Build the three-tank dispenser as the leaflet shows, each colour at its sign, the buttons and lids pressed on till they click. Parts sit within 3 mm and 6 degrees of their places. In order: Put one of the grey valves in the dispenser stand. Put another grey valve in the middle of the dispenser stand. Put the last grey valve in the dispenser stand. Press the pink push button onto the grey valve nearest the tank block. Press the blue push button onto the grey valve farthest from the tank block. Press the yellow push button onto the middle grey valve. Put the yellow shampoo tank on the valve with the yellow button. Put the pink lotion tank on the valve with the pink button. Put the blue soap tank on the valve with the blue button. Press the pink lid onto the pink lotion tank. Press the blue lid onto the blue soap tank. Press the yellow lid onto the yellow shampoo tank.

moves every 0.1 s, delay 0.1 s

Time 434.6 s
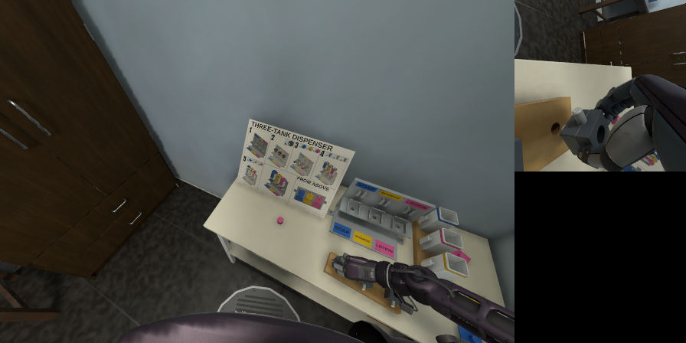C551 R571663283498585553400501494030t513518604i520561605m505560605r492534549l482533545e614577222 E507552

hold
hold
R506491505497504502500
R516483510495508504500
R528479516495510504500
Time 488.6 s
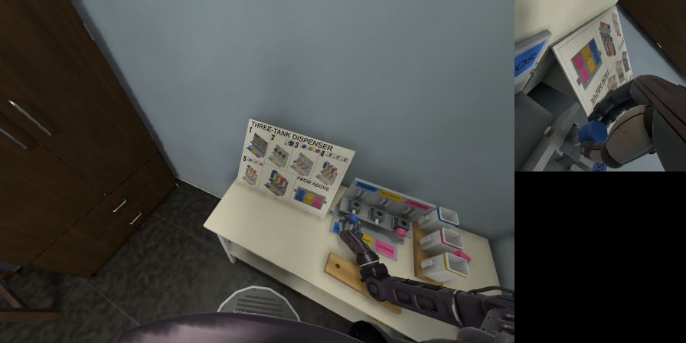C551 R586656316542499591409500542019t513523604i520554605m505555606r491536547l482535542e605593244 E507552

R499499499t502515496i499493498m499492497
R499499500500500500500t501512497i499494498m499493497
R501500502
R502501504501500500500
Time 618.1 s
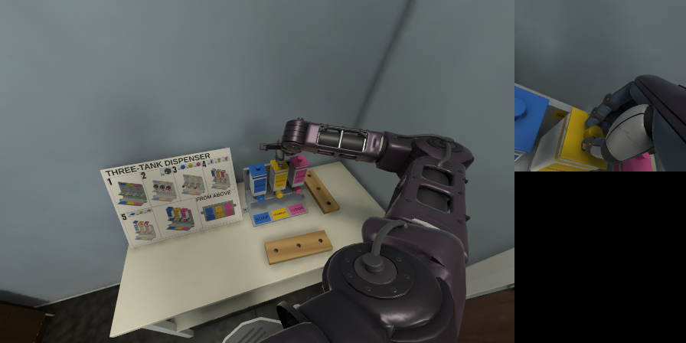C545 R521608369496600502504498600008t513527605i521547605m505549605r491536547l482535542e583560314 E464545

R499508499
R500510499
R500512500
R500512500
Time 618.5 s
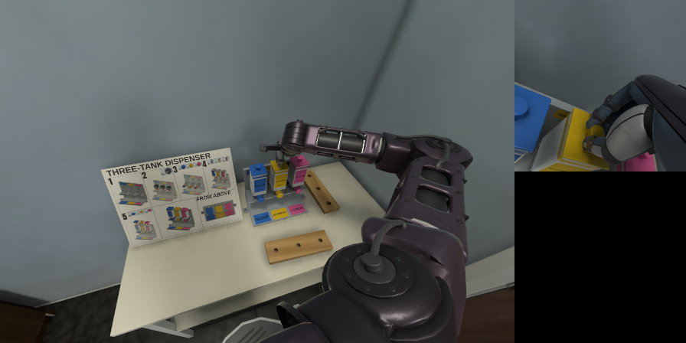C544 R521608370495600503504497600007t513528604i519547606m503548605r491536547l482535542e584560315 E464545

Rt503528487i497483493
R500513500
hold
hold
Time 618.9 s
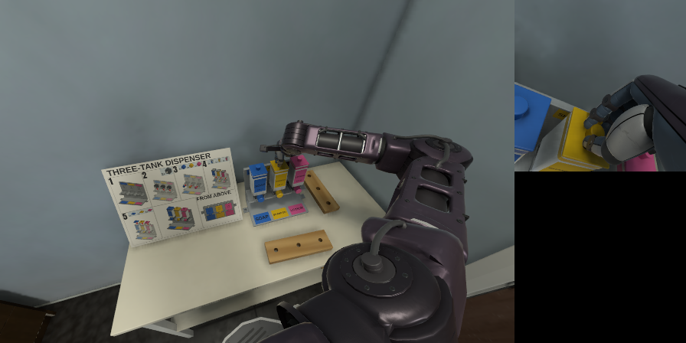C544 R521609370495600503504497600004t513529604i522543605m503549605r491536547l482535542e584560315 E464545

R500512501i494490495
Rt502524490i495493496m501487494
R500508501t502519493i496497498m502488496
R500505501t502515494i497497498m502490496
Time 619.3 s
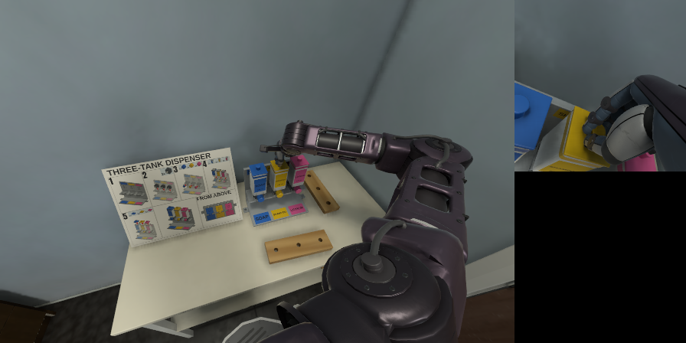C544 R521609370495600503504497600002t513530603i521539604m503550605r491536547l482535542e584561315 E464545

R500502501t502512496i498497499m502490497
R499500501t503510497i499498499
R498498501t504509498m501490497
R498497500t504508498i499499500
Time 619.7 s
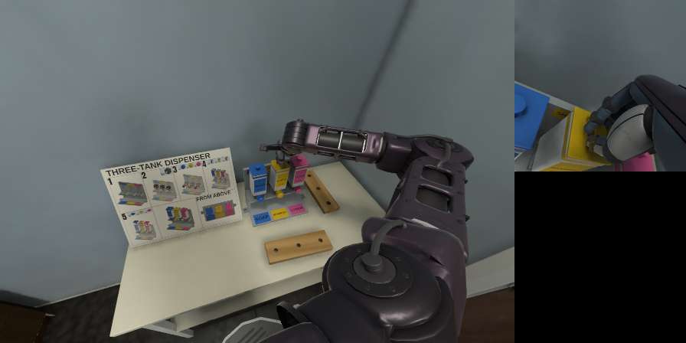C544 R522608369496600502504498600004t511530603i520541604m504553606r491536547l482535542e583560314 E464545

hold
R499498499t503507497
Rt502507498
Rt502506498
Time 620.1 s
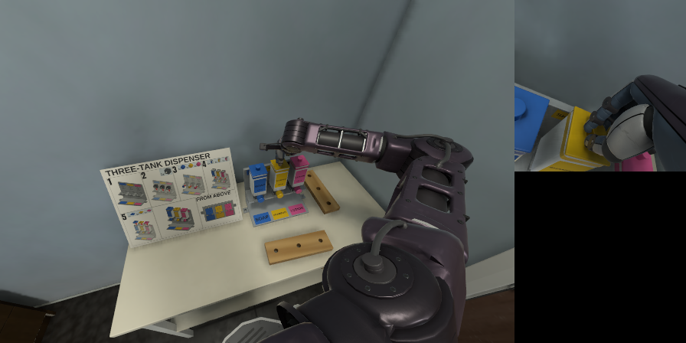C545 R521608369496600502504499600004t512530604i520542605m504553606r491536547l482535542e583560314 E464545

Ri499499499
R499499499500501500500
R499500499m500490496
Rt503506498
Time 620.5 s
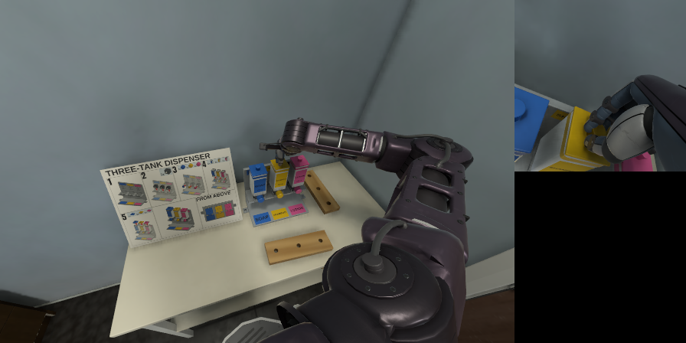C545 R521607369496600502505499600005t512530604i520542605m504553606r491536547l482535542e583560314 E464545

hold
R500500499
hold
hold
R499500499t501504499i499499500m501494498
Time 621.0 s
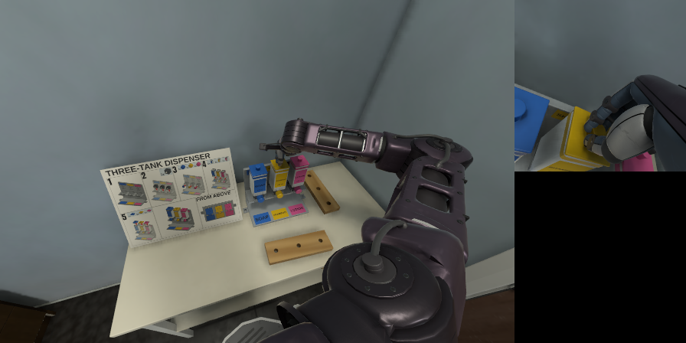C545 R521608369495600502505499600005t513530604i520542604m504553606r491536547l482535542e583560314 E464545

Rt500501500i499500500m500498500
Rt500498500i500502500m500501500
Rt500496500i500504500m500504500
Rt500493500i501510500m500506499r500500501l500500501
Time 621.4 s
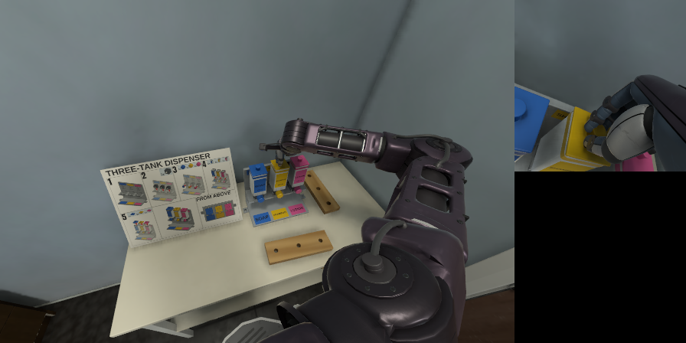C545 R521608369496600502505498600007t513529604i520543605m504554607r491536547l482535542e583560314 E464545

Rt500490500i501519500m501510498r500498503l501498502
Rt500493501i500515501m501505499r500499503l500499503
R499500499m501501500r500498505l500499505
Rt500498500i499502500m501498500r500499504l500499504
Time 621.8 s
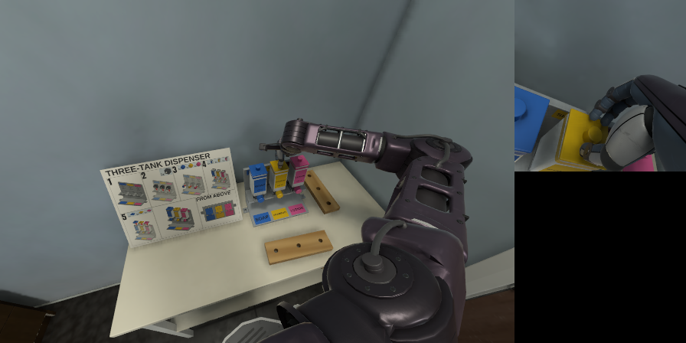C545 R521608369496600502505499600028t513520604i521560605m505562605r492535550l482534545e583560314 E464545

Rt500499500r500500503
R500494499r500500502l500500501
R500486499r500500502l501500501
R504479500501503501500l501500501
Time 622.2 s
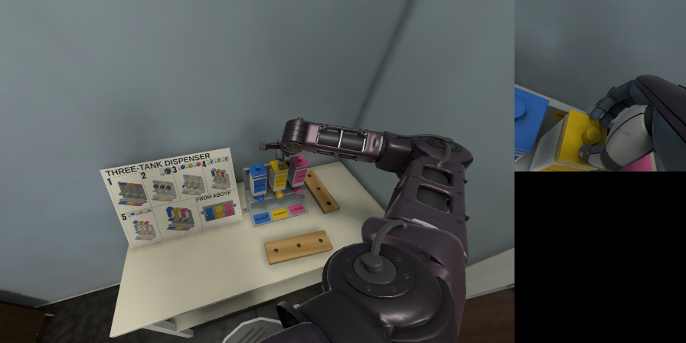C545 R522606369496600502505499600029t513519604i520560605m505560605r492534554l482533548e583560314 E464545

R510476499502506504500l501500501
R516471495505508505500r500500501l500500501
R518466489507509506500
R512472486506506503500
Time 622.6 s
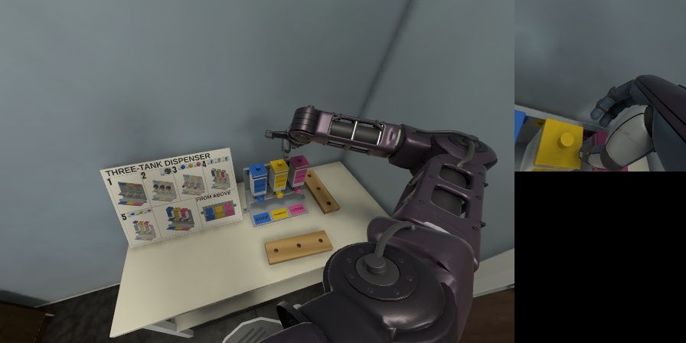C545 R526596368491599507514494599029t513518604i520560605m505560605r492534555l482533549e587556311 E464545

R503485486502501500500
R497494488499498498500
R495496489498498498500
R496495488498498498500e500496498
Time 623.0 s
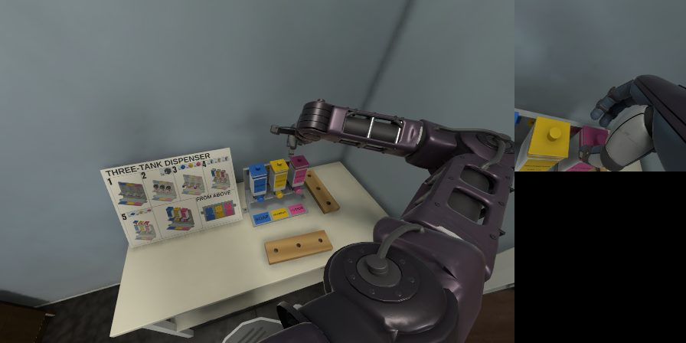C545 R528590363490599510516492598029t513518604i520560605m505560605r492534555l482533550e590552307 E464545

R495495488499497498500
R495495487499497498500
R495495486498497497500e501487498
R491493483496496497500e498470498
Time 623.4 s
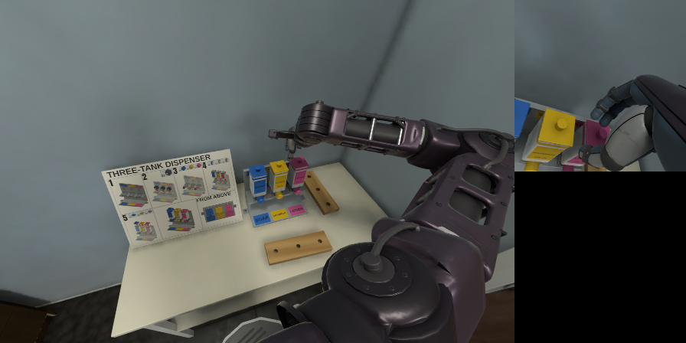C545 R526590358492599508512493599029t513518604i520560605m505560605r492534555l482533550e591553307 E464545

R487492478494494496500e494467500
R485488481495493496500e492466502
R487493488497495498500e494478502
Re499495500
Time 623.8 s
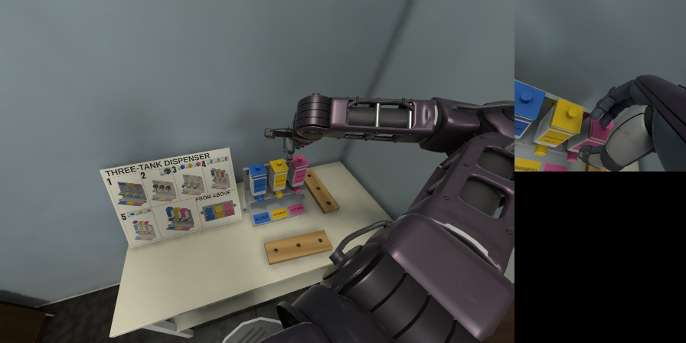C544 R523585352496600502505498600029t513518604i520560605m505560605r492534555l482533550e589540306 E464545

hold
R499500500
hold
hold
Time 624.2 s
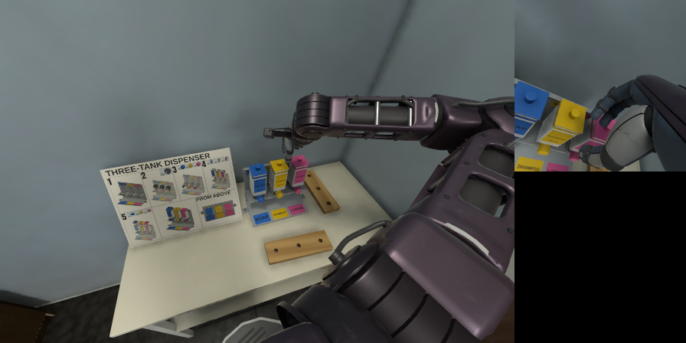C545 R523585352496600502505498600029t513518604i520560605m505560605r492534555l482533550e589539306 E464545

hold
hold
hold
hold
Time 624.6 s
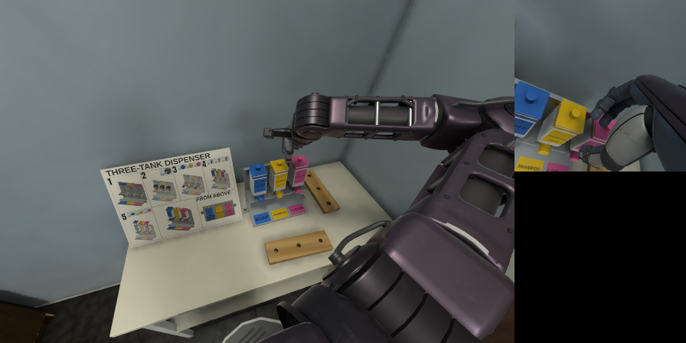C545 R523585352496600502505498600029t513518604i520560605m505560605r492534555l482533550e589539306 E464545

hold
hold
hold
hold
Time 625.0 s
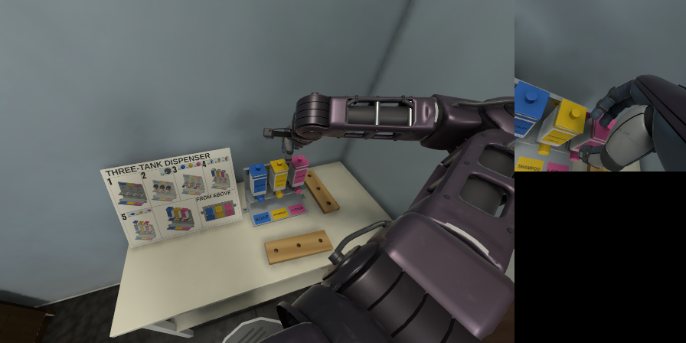C545 R523585352496600502505498600029t513518604i520560605m505560605r492534555l482533550e589539306 E464545

done
